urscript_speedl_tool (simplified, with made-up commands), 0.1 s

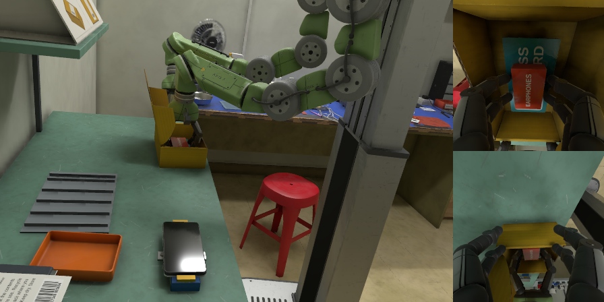R -123 427 1272, 10 90 -42, 98 -1 21, 84, tips 19 -50 146, 18 50 147, -18 50 147, -18 -50 147. L -88 461 1144, -3 99 15, -97 1 -23, 60, tips 19 38 146, 18 -38 146, -18 -36 147, -18 36 147. Base. Camera 1336, 5 38 92, 99 -13 0

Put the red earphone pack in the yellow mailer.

right: speedl(in_tool([0.000, 0.000, 0.000, 0.00, 0.00, 0.00]), a=5)
right: rq_move(85)
right: set_thumb([0.000, 0.000, 0.000])
right: set_index([0.000, 0.000, 0.000])
right: set_middle([0.000, 0.000, 0.000])
right: set_ring([0.000, 0.000, 0.000])
left: speedl(in_tool([-0.007, -0.013, -0.087, 0.00, 0.00, 0.00]), a=5)
left: rq_move(126)
left: set_thumb([0.000, 0.000, 0.000])
left: set_index([0.000, 0.000, 0.000])
left: set_middle([0.000, 0.000, 0.000])
left: set_ring([0.000, 0.000, 0.000])
set_base([0.000, 0.000, 0.00])
